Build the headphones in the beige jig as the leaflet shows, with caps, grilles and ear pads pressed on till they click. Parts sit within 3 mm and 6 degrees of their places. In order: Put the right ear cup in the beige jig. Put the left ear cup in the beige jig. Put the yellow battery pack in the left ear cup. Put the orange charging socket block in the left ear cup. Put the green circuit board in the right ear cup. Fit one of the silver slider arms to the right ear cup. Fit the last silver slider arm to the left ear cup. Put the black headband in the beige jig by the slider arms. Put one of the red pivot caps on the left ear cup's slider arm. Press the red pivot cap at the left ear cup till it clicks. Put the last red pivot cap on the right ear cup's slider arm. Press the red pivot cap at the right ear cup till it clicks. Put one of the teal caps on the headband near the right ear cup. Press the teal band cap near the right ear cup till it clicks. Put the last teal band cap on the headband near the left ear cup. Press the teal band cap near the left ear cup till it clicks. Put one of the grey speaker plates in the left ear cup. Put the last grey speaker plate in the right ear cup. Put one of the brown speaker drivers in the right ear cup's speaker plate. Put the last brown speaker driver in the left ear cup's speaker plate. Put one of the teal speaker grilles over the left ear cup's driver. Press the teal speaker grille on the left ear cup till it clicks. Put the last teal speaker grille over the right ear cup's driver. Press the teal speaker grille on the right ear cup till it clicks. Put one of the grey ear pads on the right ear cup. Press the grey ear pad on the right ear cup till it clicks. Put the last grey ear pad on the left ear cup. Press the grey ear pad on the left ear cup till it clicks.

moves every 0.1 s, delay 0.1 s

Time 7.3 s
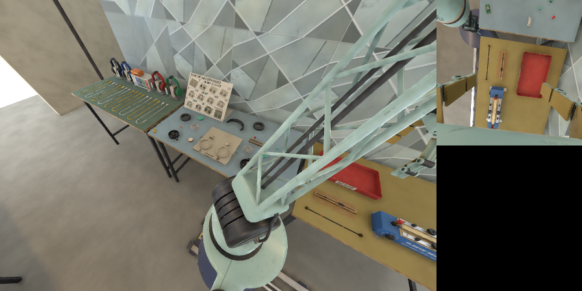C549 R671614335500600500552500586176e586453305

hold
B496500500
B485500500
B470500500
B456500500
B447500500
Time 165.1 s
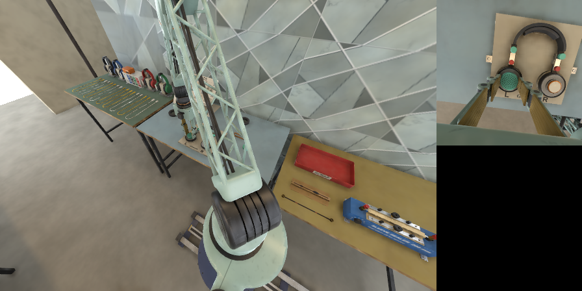C549 R450681438500600500586500448062e469489392

R500498500
R500494500
R500491500
R500490500
R500493500
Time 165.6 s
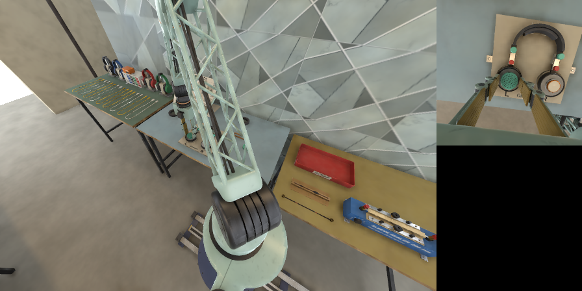C549 R450678438500600500586500448061e470487390

hold
R500500500
R500500500500500500472
R500500500
hold
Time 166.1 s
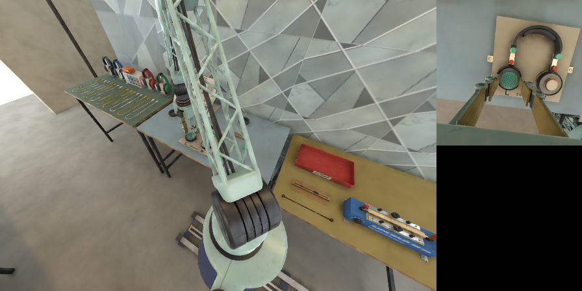C549 R450677438500600500586500448060e470486390

hold
hold
hold
hold
R500504500
R500508500
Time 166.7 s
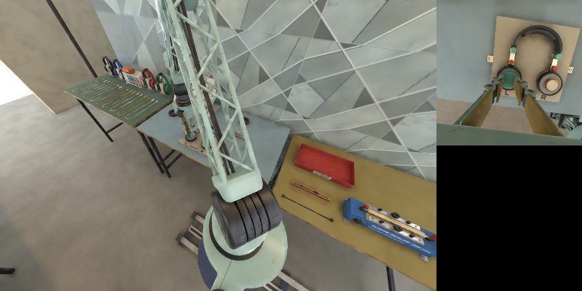C549 R450677438500600500586500448033e470486390

R500511500
R500511500
R500514500
R500516500
R500517500
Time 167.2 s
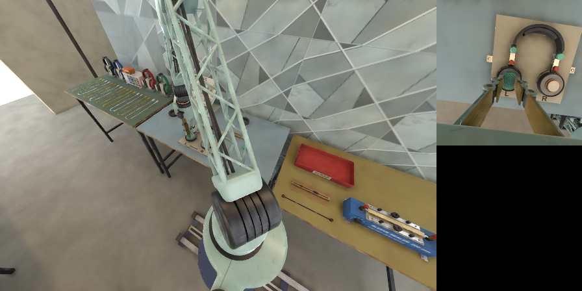C549 R450679438500600500586500448034e469488392

R500516500
R500513500
R500508500
R500505500
R500502500500500500497
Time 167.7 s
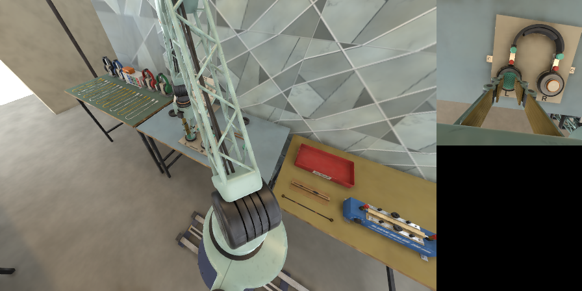C549 R450679438500600500586500448033e470487391

R500501500500500500496
R500501500500500500490
R500502500500500500505
R500501500500500500510
hold
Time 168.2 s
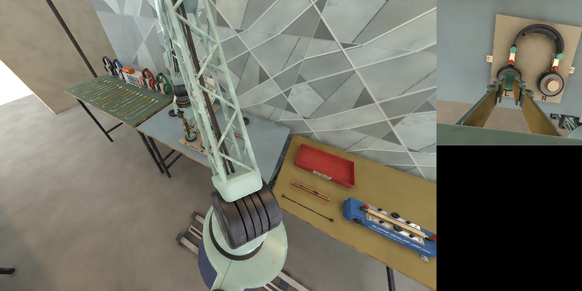C549 R450679438500600500586500448023e470487391

hold
R500500500
hold
hold
hold
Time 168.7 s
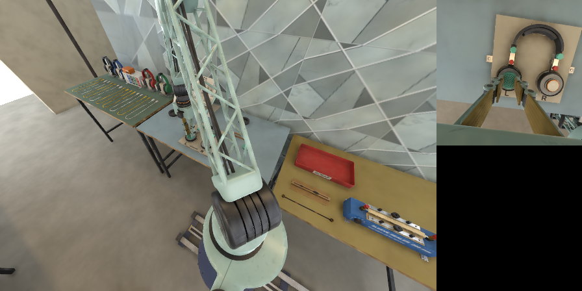C549 R450678438500600500586500448032e470487391

hold
R500501500
R500502500
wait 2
R500495500
R504489500500500500535
R520486496
R539489492
R554494489
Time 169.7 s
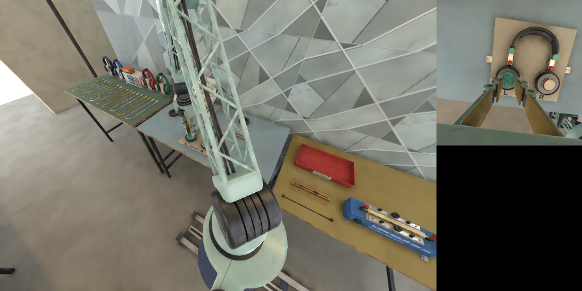C549 R455674436500600500586500448044e476483389

R561497488500500500500
R565501487
R567503486
R569503486
R569504486
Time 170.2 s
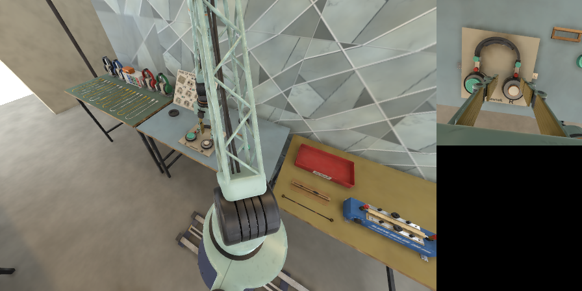C549 R488674430498600501586502448067e499478390

R569503486
R569504485
R568504486
R567504486
R563505487
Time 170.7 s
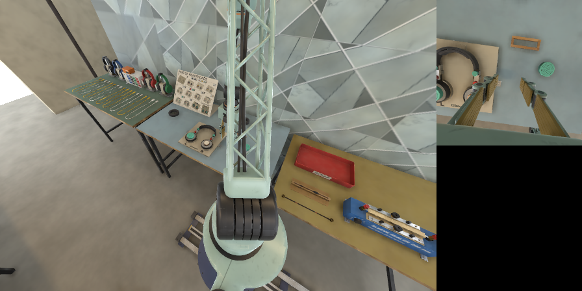C549 R523676423498600501586502448067e526477390

R558507488
R548509491
R538510492
R523511495
R510510498
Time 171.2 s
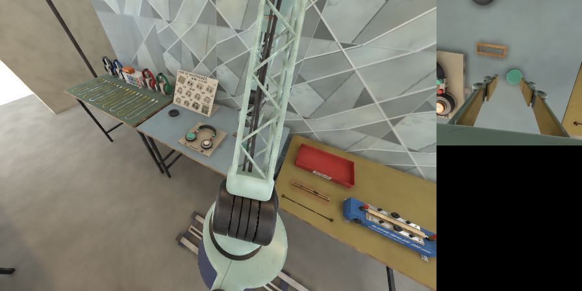C549 R549680417498600501586502448067e544481390

R503507501
hold
hold
hold
R499504499
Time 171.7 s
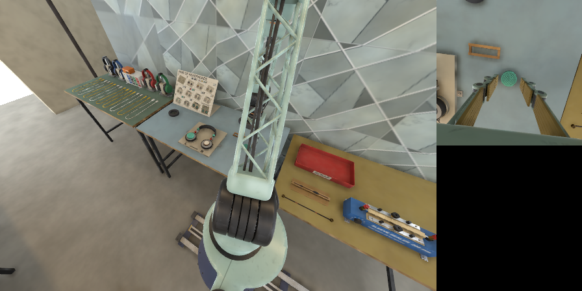C549 R550682417500600500586500448067e544482392

R499508499
R499513500
R500515501
R500513501
R500509500
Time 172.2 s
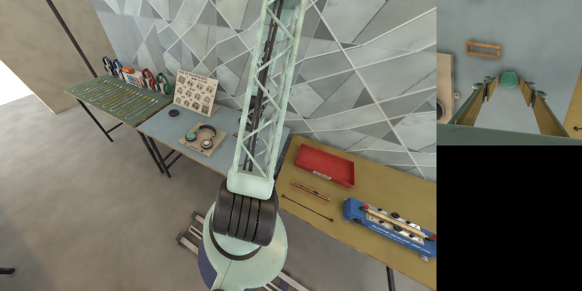C549 R550687417500600500586500448067e545487397

hold
R500501500
hold
R500500500500500500482
hold
hold
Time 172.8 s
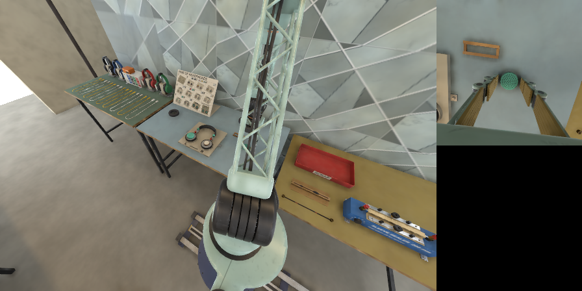C549 R550689417500600500586500448066e545488398

hold
hold
hold
R500494500
R498487500
R491477500
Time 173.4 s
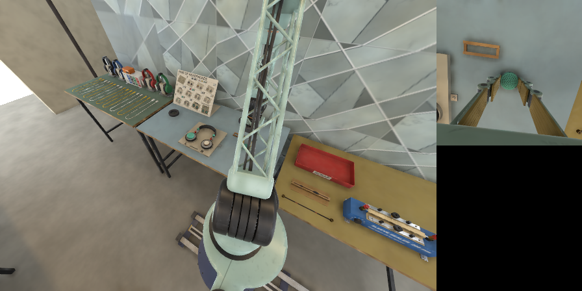C549 R550688417500600500586500448052e544486396

R481473500
R467474501
R457480501
R447486502
R442490501
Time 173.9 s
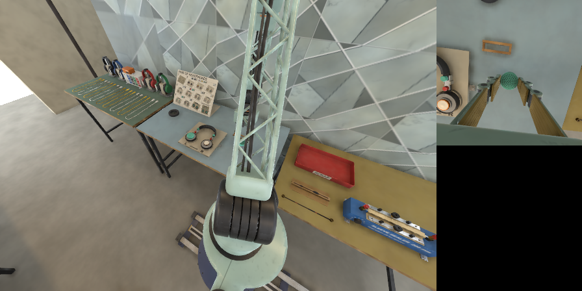C549 R535675418501600500585499448052e528476388

R438492501
R436494501
R436496502
R438497502
R442499501
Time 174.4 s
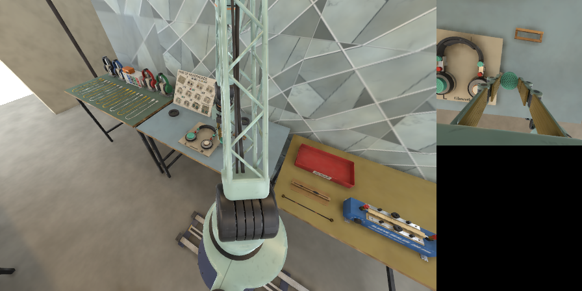C549 R503672419502600500586498448052e502474385

R448501501
R457505501
R468509500
R482511500
R493511501
